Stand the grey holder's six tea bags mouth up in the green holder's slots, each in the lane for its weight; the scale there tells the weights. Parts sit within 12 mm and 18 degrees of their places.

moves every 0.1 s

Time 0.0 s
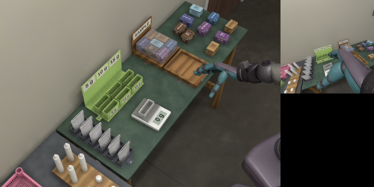C554 R557773462429565472460497592096t515488623i521606624m504606625r487607622l472604602e651697392

R501500500
hold
Ri501500500r500489501l500498501
Ri502500500m501500500r500458494l502476507
Ri502500500m502500500r502437467l506446496
Rm502500500r503449447l507439468
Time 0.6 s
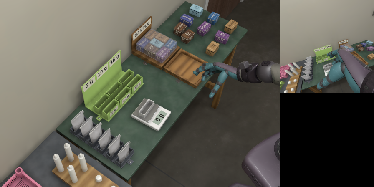C554 R557773462429565472460497592096t515488623i523605624m505606625r488563614l474577609e651697392

Rr502477457l505461455
Rl501488464
Rr500500496l500500486
Rr500500498l500502495
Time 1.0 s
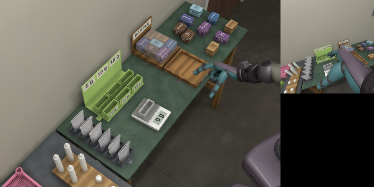C554 R557773462429565472460497592096t515488623i523606624m506606625r490540571l478538563e651697392

Rr500500498l500501497 B504502500
Rr500500498 B516507500
Rr500500498l501500498 B531514500
Rr500500498l501500499 B543519500
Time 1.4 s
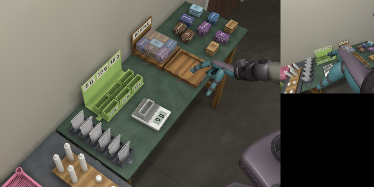C554 R552772466429565472460496592096t515488623i523606624m506606625r490540568l478539560e645697397

B548522500
Rr500500499 B547522500
Rr500501499 B540518500
B528512500
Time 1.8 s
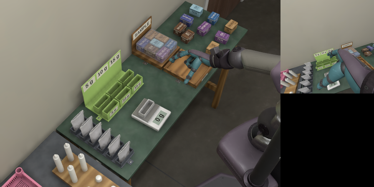C554 R533773480430565472460497592096t515488623i523606624m506606625r490540567l479539559e628697409

B513506500
hold
hold
hold
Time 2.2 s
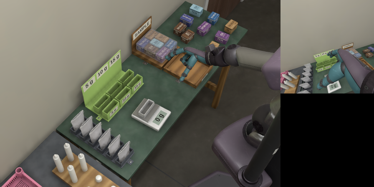C554 R531773481429565472460496592096t515488623i523606624m506606625r490540566l479539559e625697411

hold
hold
hold
hold
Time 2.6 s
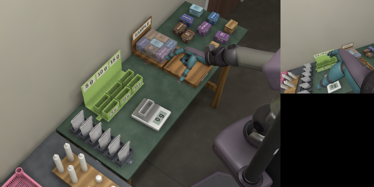C554 R530773482429565472460497592096t515488623i523606624m506606625r490540566l479539559e625697412

R494503493500499497500t500503501i500496501m500496500
R486508486499498493500t500512501i500485501m500488500
R473514474499497488500m500488500
R465518466499495484500t500513500i501489500m500488500
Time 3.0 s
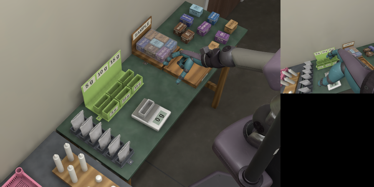C554 R526776478435569470459500591081t515498625i523592626m506596625r490540566l479539559e624697413

R463519464500495484500t500511500i501489500m500488500
R464518466501495485500t500513500i500488500m500488500
R467517469501495487500t500514500i500489500m500488500
R472514473502495489500t500511500i500488500m500488500
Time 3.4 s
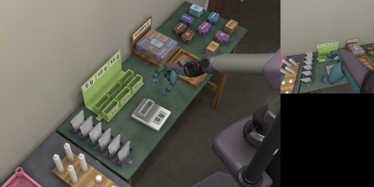C554 R514783466451580467454508588053t515512624i524579626m506582625r490540566l479539559e619695419

R476513476502494491500t500510500i500488500m500488500
R478512477502494492500t500509500i500489500m500488500
R478512478502494493500t500509500i500494500m500495500
R476514476503493493500t500503500i500497500m500495500e483502548
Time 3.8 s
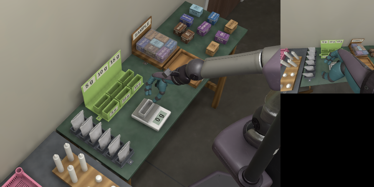C554 R506787457462586465448511585028t515524624i524566626m506568625r490540566l479539559e614695428

R473517474504491494500t500504500e475505551
R470522472505489495500t500502499i500497499m500498499
R467531470505486498500t501511497i499494498m500495498r500500497l500500498
R469538469505484501500t500504499i500498499m500498499r500500499l501500500
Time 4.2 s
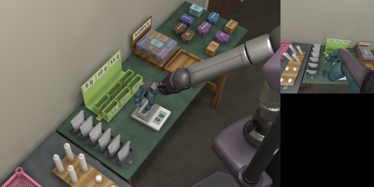C554 R497795448472589465439511579019t515529623i524563625m506565625r490540566l479539559e603697445

R477536476503486503500t501508498i499497499m500495499r500500498l500500499
R486529484501490504500t501511497i499495499m500494498r500500497l500500497
R493522491500494505500t499496501i500503501m500502501r500500501l500500501
R495519493499495505500t499492503e479504491
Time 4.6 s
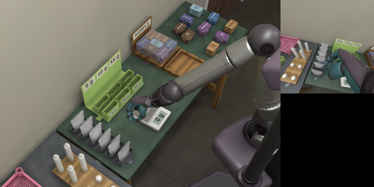C554 R490806442473589464429507570006t516539621i523559624m506559623r490540563l479539557e591700447

R496519492499495504500r500500502l500500502e481506498
R496520493499495503500r500500501l500500501e482510514
R497527494499494504500t500499500e480519541
R496533494498494506500
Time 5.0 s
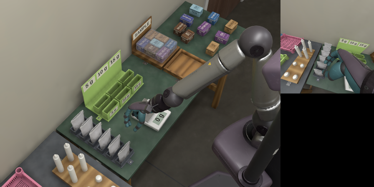C554 R488814439473588461424505565020t515529625i523564625m506564625r490540566l479539559e584703450

R495537494497494508500
R495534495496495508500
R497531496496496507500e486554568
R499521497e492541548
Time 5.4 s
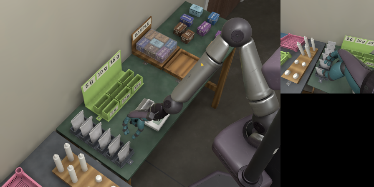C554 R486826437469584456420501560020t515529624i523564625m506564625r490540566l479539560e577718475

R500511499499499503500e496525527
hold
hold
hold
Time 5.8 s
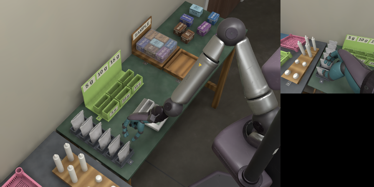C554 R486829437467583455420500559020t515529624i523564625m506564625r490540566l479539560e576725482

hold
hold
R502499500
R503499499
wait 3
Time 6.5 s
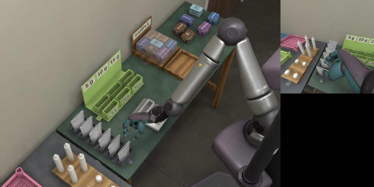C554 R486829437467583455420500559020t515529624i523564625m506564625r490540566l479539560e576725482

R499507499e495512509
R495517499e490528519
R489531498e483551532
R485541497e480569538
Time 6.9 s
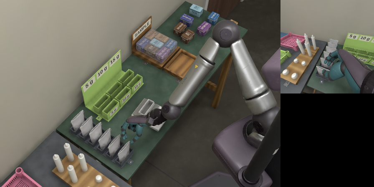C554 R484836437467583455419500559020t515529624i523564625m506564625r490540566l479539560e573732487

R487544497e483576537
R491540497e490574532
R496532498e497561525
R499524499t500505500i500496500m500496500e499544516
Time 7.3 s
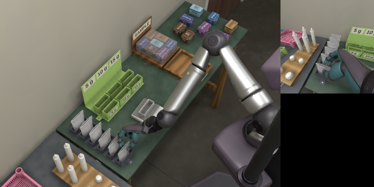C554 R480849436467583455419500559020t515529624i523564625m506564625r490540566l479539560e569756498

R500514499
R501508500t500505500i500496500m500496500
Rt500504500i500496500m500496500
Rt500504500i500496500m500496500
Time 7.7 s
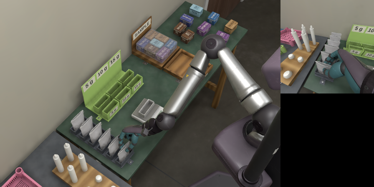C554 R480852436467583455419500559010t515535625i523559625m506559625r490540566l479539560e569763500

R501499500t500502500i500495500m500498500
Ri500499500
Rt500507498i500498499m500498499r500500498l500500499
R501498499t500508497m500497498r500500497l501500497
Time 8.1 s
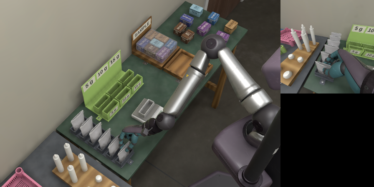C554 R480852436467583455420500559008t515535625i524558625m506559625r490540565l478539559e569763500

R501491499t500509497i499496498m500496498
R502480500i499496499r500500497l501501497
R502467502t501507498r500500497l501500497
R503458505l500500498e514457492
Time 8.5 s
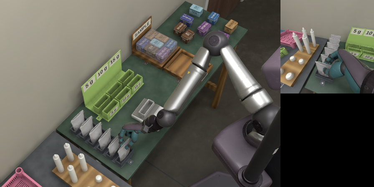C554 R480845436467583455420500560006t515537624i524557625m506558625r490540561l479539555e570758500

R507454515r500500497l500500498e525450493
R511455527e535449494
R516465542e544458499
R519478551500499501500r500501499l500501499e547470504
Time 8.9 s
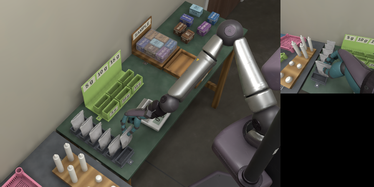C554 R483832446467583455420500559005t515537624i523557625m506558625r490540559l479540553e581742498

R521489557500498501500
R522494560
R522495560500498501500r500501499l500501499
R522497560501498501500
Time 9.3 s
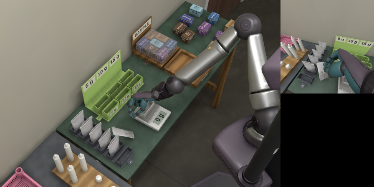C554 R490830466467583455418499558000t516543622i523555625m506555624r490541558l478541552e596736500

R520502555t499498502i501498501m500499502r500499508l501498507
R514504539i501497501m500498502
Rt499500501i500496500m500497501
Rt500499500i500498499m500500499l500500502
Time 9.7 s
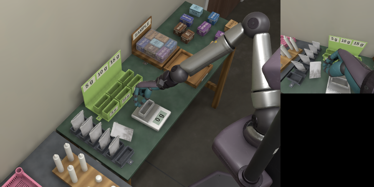C554 R494831479467583455418498557000t515541624i524552626m506553625r490540566l479539559e604735501

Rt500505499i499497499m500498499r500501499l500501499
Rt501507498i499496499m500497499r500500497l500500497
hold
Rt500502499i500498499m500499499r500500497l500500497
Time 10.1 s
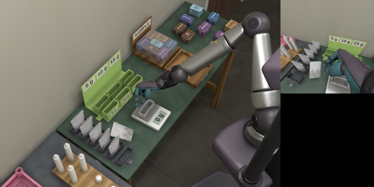C554 R494831479467583455418498557000t515542624i524551625m506551625r491540563l479539557e604735501

Rt500503499r500500497
Ri499498499m500499500l500501498
Rr499501498l500501499
Rt500502499i499499500
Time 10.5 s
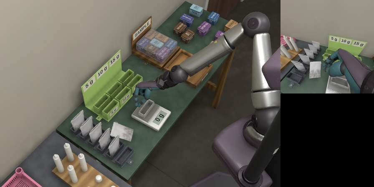C554 R494831479467583455418498557000t515542624i523551625m506552625r490541561l478540555e604735501

Rt500494502i501509503m499496496
Rt500478504i501524504m499488480r500500501
Rt499465503i497539502m499488463r500500502l500500502
Rt501461499i492541496m501495461r500498503l501499503
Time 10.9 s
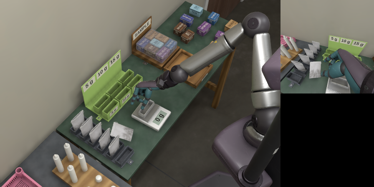C554 R494831479467583455418498557028t514516628i523580629m505538595r490541562l478540556e604735501

Rt501469496i494528496m501504471r500498503
Rt500478496i494519495r500499503l501499503
Rt500488497l500500502
hold
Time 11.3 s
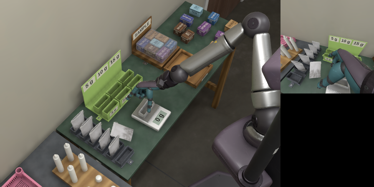C554 R494831479467583455418498557070t515489623i515604624m506543575r490539565l479539559e604735501

Rr500501501l500500501
R500499499500501500500t500510501i500494501
R493500497499507496500t500517502i500489502
R485501493498514492500t500515501i500486501
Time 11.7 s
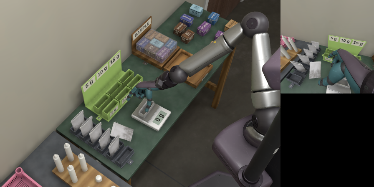C554 R493831478467583456420501560055t515501625i515597626m506543575r490540566l479539560e602734500

R478502491497521488500t500503501i500496501m500500499
R474502489497525487500t500506500i500492500m500500497r500500497l500500498
R472501490498527486500t500501500i500501500m500500499r500501500l501500500
R472500490498527486500t500506500i500496500r500500499l500500499
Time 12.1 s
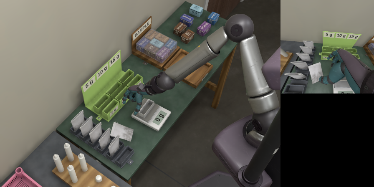C554 R484832476468587462441514580046t515506625i515591626m506543573r490540565l479539559e583723485

R472502490498527486500t500499499i500499499m500500502r500500502l500500501
R474506489497527486500t500501500i500498500m500500501r500500501
R477513489496527485500t500498500
R480518490496527485500
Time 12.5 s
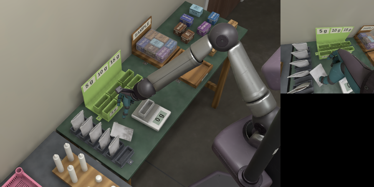C554 R475835473472591468472524593045t515506625i515589626m506543574r490540566l478539560e568724475

R484522491496527485500i500499500
R489525493497526486500
R494527495498521488500
R498528497498515492500e474529497
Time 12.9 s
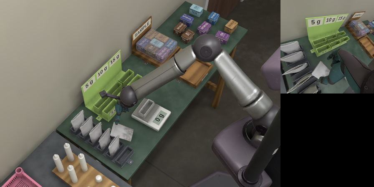C554 R471844471478593472504530595046t515505625i515588626m506543574r490540566l478539560e555734472

R500527499499509495500e482525500
R501525500e487520501
R501517500e492513500
hold
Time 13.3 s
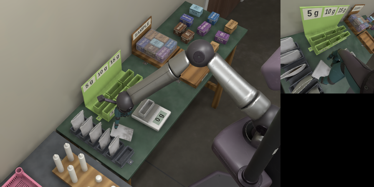C554 R471852471480594472510530595046t515505625i515588626m506543574r490540566l478539560e550741472

hold
hold
R500508498
R499516497
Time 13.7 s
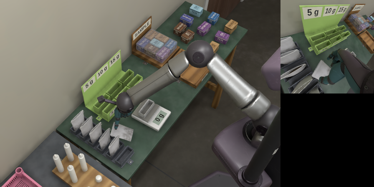C554 R471854471480594473510530595046t515505625i515588626m506543574r490540566l478539560e550742471

R498524496
R497526495500500501500
R498525495
R499520496
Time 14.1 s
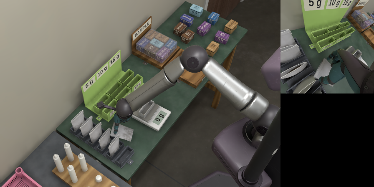C554 R469862469479594472510530595046t515505625i515588626m506543574r490540566l478539560e546747470

R499514497
R500509499
R501507500
R502506500e498506502
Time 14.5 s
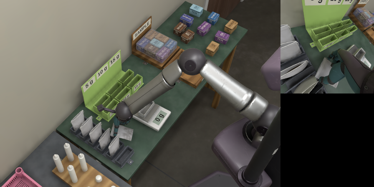C554 R469866469479594472510530595046t515505625i515588626m506543574r490540566l478539560e544750470

Re499505503
hold
R501501499
Rt499499500i500501500
Rt500503500i500497500m500500499r500500499l501500499
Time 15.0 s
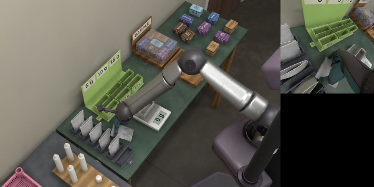C554 R469867469479594472510530595046t515504625i515588626m506543574r490540566l478539560e544751471

Rt500506500i500494500m500500497r500500497l501500497
hold
Rt500507500i500494500m500500497r500500497l501500497
Rt500501500i500503500m500500502r500500502l500500502
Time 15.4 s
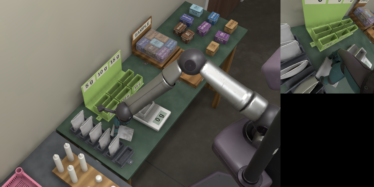C554 R469867469479594472510530595041t515507625i515583626m506544571r490540563l479539557e544751471

Ri500500499
Rt500505500i500495500m500500501r500500501l500500502
Rt500507500i500492500m500500497r500500497l500500498
Rt500508500i500492500
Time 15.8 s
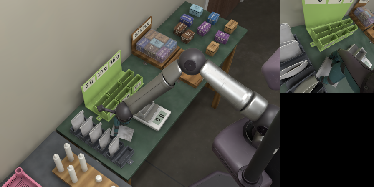C554 R469867469479594472510530595040t515507625i515580626m506543572r490540564l479539558e544751471

Rt500510500m500500497r500500497l501500497
R502500500i501495499m500500497r500500497l501501498
R502500501m500500497l501501498
R502501502t501509499i501494499m500500497r500501497l500501498
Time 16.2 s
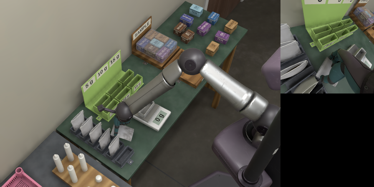C554 R469867469479594472510530595034t515511625i516577625m506544568r490540560l479540555e544751471

Ri500494500m500500497l500501498
R502500501m500501498
R502499501m500501498r499501499l500501499
R503498501
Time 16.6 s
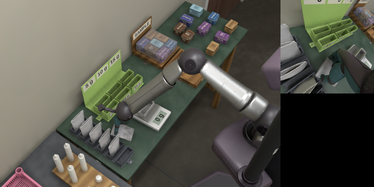C554 R469867470479594472510530595032t515513624i515575625m506544565r490541558l479541553e544751471

R503497501t500509500i500494500r500501499
R503497501r500501499
R502497502t500508500i501494499
R502497502t500508499i501493499
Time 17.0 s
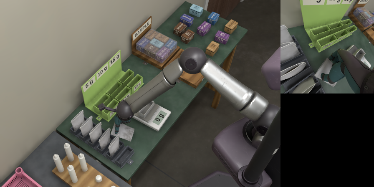C554 R470866470479594472510530595026t515517624i515571625m506545564r490542557l478541553e545750471

R502497502t500508499i501493499
R503497501
R503497501t501507499i500495499
R503497501t501507499
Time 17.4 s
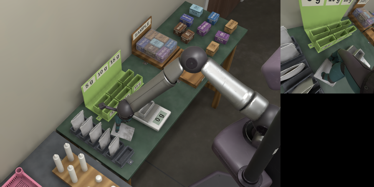C554 R470865471479594472510530595020t515521624i516567625m506545564r490542557l478541553e546749472

R503496501i500496499
Ri500496500
R502496500t500504500
R502496499t500504500i500496500
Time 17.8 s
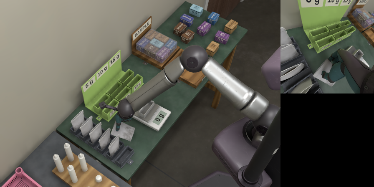C554 R471864471479594472510530595015t515524623i516565625m506544564r490542557l478541553e546748472

R503496499t500505500i501495499
R503496499i501495499
R503496500t500505499
R503495500i500496499
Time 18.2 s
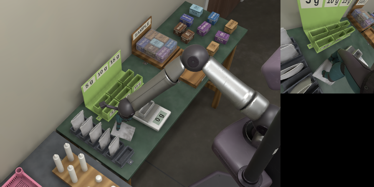C554 R471863471479594472510530595011t515527624i516562624m506544564r490542557l478541553e547747472

R503494500t500505499
R503494500
R503494500i500498500
R503494500t500502500
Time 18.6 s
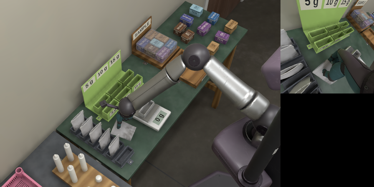C554 R472862471479594473510530595006t515531623i516559624m506544564r490542557l478541553e547746472

R503493499i500498500
R502493499t500502500i500497500
R502493499t500502500
R502493500t500503500i500497500
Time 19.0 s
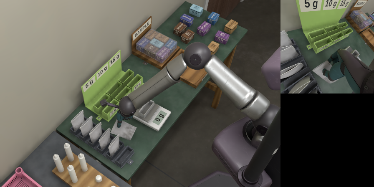C554 R472860471479594472510530595004t516532623i516558624m506544564r490542557l478541553e548744472

R502493500i500497499
R502493500t500504499i501496499
R501493499
R501492499
